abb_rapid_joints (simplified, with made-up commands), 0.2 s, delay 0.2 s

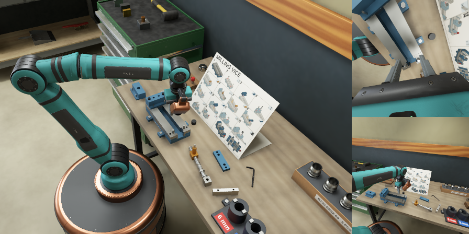R joints 23 -27 124 1 83 83, 351 -122 944, 0 1 -100, 96 -29 0, 48. Camera -142 -941 1842, 36 62 -70, 87 -50 1
MoveAbsJ [23.2,-27.5,124.3,0.6,83.4,83.5], v10, fine, tool0;
g_MoveTo 47.8;

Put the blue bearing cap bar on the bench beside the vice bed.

MoveAbsJ [37.3,-17.6,118.6,0.1,78.9,66.2], v400, fine, tool0;
